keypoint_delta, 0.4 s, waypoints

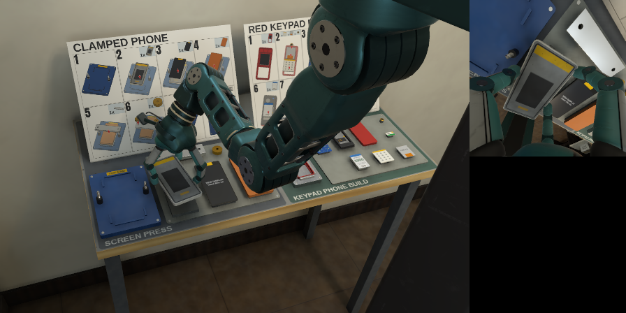R -87 771 792, 0 100 0, 85 0 53, 91, tips 0 -58 153, 46 27 152, -44 25 152. Base. Camera 818, 4 67 74, 100 -7 0

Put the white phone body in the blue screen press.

R435488484505499517492501481t500510500i497496500m504494500 B500500500
